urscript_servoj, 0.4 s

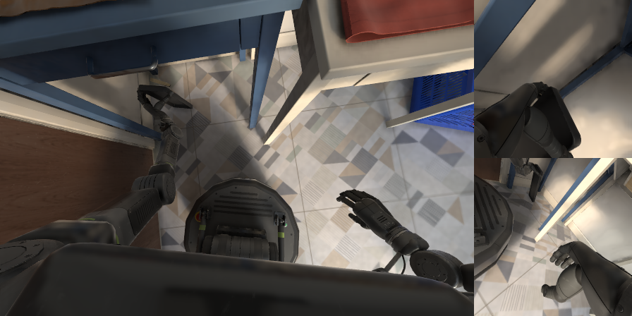R joints -1 102 -69 129 -85 -42 132, 201 -355 398, 0 0 -100, 83 56 0, 50, tips 15 14 124, 21 79 125, 4 79 125, -13 79 122, -27 82 110. L joints 39 6 13 40 33 40 66, 628 431 298, 100 -3 -7, -3 -100 0, 96, tips 16 26 116, 22 -117 117, 5 -115 120, -12 -115 117, -29 -110 98. Torso joints 5. Base. Head 5 55. Camera 302 5 970, 7 5 -100, 7 -100 -5
servoj([-0.0218, 1.7806, -1.2042, 2.2487, -1.4827, -0.7388, 2.3020]) # right
rq_move(122) # right
set_thumb([0.015, 0.014, 0.124]) # right
set_index([0.021, 0.079, 0.125]) # right
set_middle([0.004, 0.079, 0.125]) # right
set_ring([-0.013, 0.079, 0.122]) # right
set_little([-0.027, 0.082, 0.110]) # right
servoj([0.6879, 0.1133, 0.2306, 0.6991, 0.5829, 0.7006, 1.1591]) # left
rq_move(0) # left
set_thumb([0.016, 0.026, 0.116]) # left
set_index([0.022, -0.117, 0.117]) # left
set_middle([0.005, -0.115, 0.120]) # left
set_ring([-0.012, -0.115, 0.117]) # left
set_little([-0.029, -0.110, 0.098]) # left
set_torso([0.005])
set_base([0.000, 0.000, 0.0000])
set_head([0.0874, 0.9576])

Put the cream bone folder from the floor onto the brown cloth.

servoj([-0.0361, 1.8250, -1.1955, 2.2175, -1.7013, -0.7269, 2.4186]) # right
set_ring([-0.013, 0.080, 0.122]) # right
servoj([0.6677, 0.1047, 0.2436, 0.7550, 0.5899, 0.6700, 1.1393]) # left
set_thumb([0.012, 0.009, 0.122]) # left
set_index([0.021, -0.095, 0.124]) # left
set_middle([0.005, -0.101, 0.123]) # left
set_ring([-0.011, -0.103, 0.121]) # left
set_little([-0.029, -0.111, 0.098]) # left
set_base([0.000, 0.000, -0.0001])
